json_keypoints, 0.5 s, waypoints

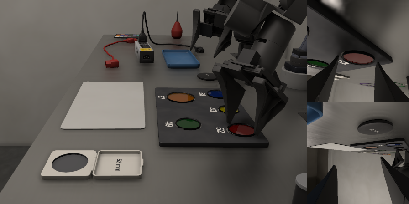R 262 -98 75, 50 70 -51, -86 48 -17, 75. L 253 311 24, 47 36 -80, -58 82 3, 63. Camera 452 859 287, -4 -93 -37, -100 3 2
{"right": {"points": [202.6, -182.2, 136.7, 302.9, -120.9, 83.5, 221.2, -75.3, 66.9]}, "left": {"points": [196.7, 268.1, 121.0, 229.2, 345.3, 25.6, 277.2, 277.5, 23.3]}}

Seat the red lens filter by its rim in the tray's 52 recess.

{"right": {"points": [202.4, -182.1, 136.7, 302.6, -120.7, 83.4, 220.9, -75.2, 66.8]}, "left": {"points": [196.5, 268.4, 122.2, 228.9, 346.0, 27.0, 276.6, 278.0, 24.1]}}
